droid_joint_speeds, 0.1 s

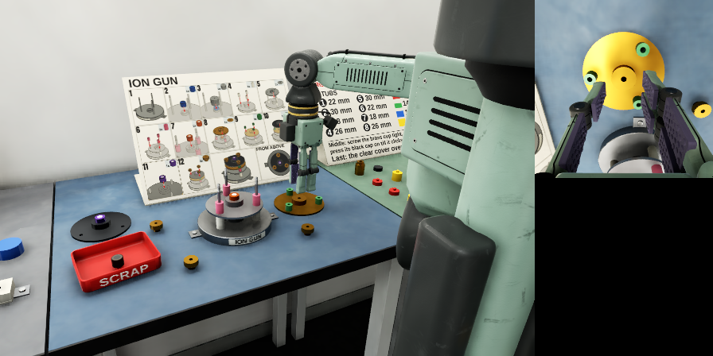R joints 58 101 -85 104 102 -92 -50, 713 -43 61, 0 0 -100, -99 -11 0, 41. Torso joints 596. Base. Camera -15 299 418, 86 -31 -40, -34 -94 1

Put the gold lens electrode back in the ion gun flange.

[-0.02, -0.07, -0.06, 0.01, -0.08, 0.04, 0.02, 0.66, 0.000, 0.000, 0.000, 0.00]
